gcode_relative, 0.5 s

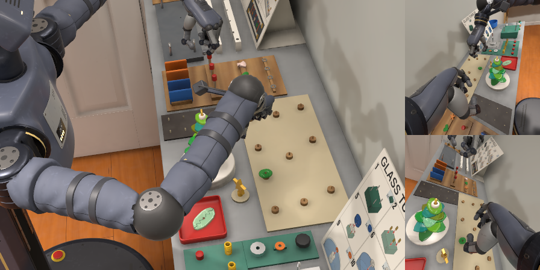R 555 -35 993, -7 3 -100, 34 94 0, 23, tips 17 20 107, 16 74 108, 6 44 74, -10 40 66, -22 40 59. L 460 178 1057, -22 -25 -94, -74 67 -1, 15, tips 17 -26 106, 17 -68 108, 6 -44 74, -10 -41 66, -21 -39 59. Camera 459 -1107 2012, -1 72 -69, 99 -7 -8

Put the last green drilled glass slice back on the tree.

T1 G91 G1 X38.9 Y-12.6 Z-114.8 A0.2 B0.1 C26.5 S23.4
T2 G91 G1 X0.0 Y-0.1 Z0.0 A0.0 B0.0 C0.0 S15.3
